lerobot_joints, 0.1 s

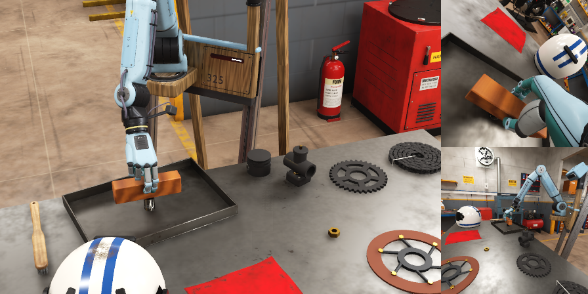R joints -27 30 -8 121 -66 -16 45, 727 185 89, 5 -5 -100, 70 71 -1, 34, tips 15 22 124, 24 71 125, 6 71 125, -10 42 56, -22 42 51. Torso joints 678. Camera 1825 953 998, -77 -38 -52, -44 90 -1
{"j1.pos": -27.1, "j2.pos": 30.0, "j3.pos": -7.5, "j4.pos": 121.0, "j5.pos": -66.0, "j6.pos": -15.8, "j7.pos": 44.9, "grip.pos": 35, "thumb_x.pos": 15.4, "thumb_y.pos": 22.4, "thumb_z.pos": 124.2, "index_x.pos": 24.2, "index_y.pos": 71.2, "index_z.pos": 125.3, "middle_x.pos": 6.1, "middle_y.pos": 71.5, "middle_z.pos": 124.7, "ring_x.pos": -10.4, "ring_y.pos": 41.9, "ring_z.pos": 56.1, "little_x.pos": -21.9, "little_y.pos": 41.5, "little_z.pos": 51.2, "t1.pos": 677.9}

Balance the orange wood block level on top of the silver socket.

{"j1.pos": -28.5, "j2.pos": 31.3, "j3.pos": -9.3, "j4.pos": 121.1, "j5.pos": -62.4, "j6.pos": -17.3, "j7.pos": 41.7, "grip.pos": 20, "thumb_x.pos": 18.4, "thumb_y.pos": 52.4, "thumb_z.pos": 114.1, "index_x.pos": 22.3, "index_y.pos": 54.6, "index_z.pos": 121.2, "middle_x.pos": 5.5, "middle_y.pos": 56.8, "middle_z.pos": 119.7, "ring_x.pos": -10.6, "ring_y.pos": 42.1, "ring_z.pos": 55.9, "little_x.pos": -21.5, "little_y.pos": 41.5, "little_z.pos": 51.1, "t1.pos": 678.0}
